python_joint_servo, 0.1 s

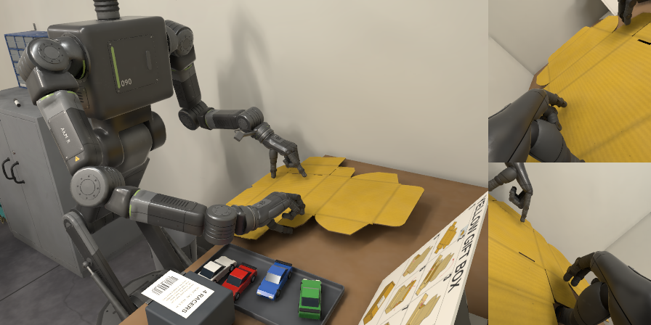R joints 33 10 -35 56 113 -45 -109, 556 24 832, 41 58 -71, 10 74 66, 39, tips 15 20 124, 24 74 125, 6 75 125, -10 40 67, -21 39 60. L joints -15 21 -1 118 10 -49 14, 401 277 815, 27 0 -96, -96 1 -27, 72, tips 15 12 123, 15 -106 123, 6 -43 75, -10 -40 66, -21 -39 60. Torso joints 356. Base. Camera 970 -730 1390, -54 73 -41, 82 57 -5
right.servo_j([0.582, 0.183, -0.610, 0.970, 1.965, -0.779, -1.895])
right.gripper.move(0.039)
right.move_thumb(0.015, 0.020, 0.124)
right.move_index(0.024, 0.074, 0.125)
right.move_middle(0.006, 0.075, 0.125)
right.move_ring(-0.010, 0.040, 0.067)
right.move_little(-0.021, 0.039, 0.060)
left.servo_j([-0.260, 0.372, -0.015, 2.060, 0.170, -0.853, 0.236])
left.gripper.move(0.072)
left.move_thumb(0.015, 0.012, 0.123)
left.move_index(0.015, -0.106, 0.123)
left.move_middle(0.006, -0.043, 0.075)
left.move_ring(-0.010, -0.040, 0.066)
left.move_little(-0.021, -0.039, 0.060)
torso.move(0.356)
base.move(0.000, 0.000, 0.000)

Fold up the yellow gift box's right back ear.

right.servo_j([0.583, 0.182, -0.609, 0.968, 1.966, -0.780, -1.897])
right.gripper.move(0.041)
right.move_thumb(0.015, 0.018, 0.125)
right.move_ring(-0.010, 0.040, 0.066)
right.move_little(-0.021, 0.039, 0.059)
left.servo_j([-0.132, 0.431, -0.041, 2.076, 0.269, -1.083, 0.228])
left.move_index(0.015, -0.105, 0.123)
left.move_middle(0.006, -0.044, 0.075)
left.move_little(-0.021, -0.039, 0.061)
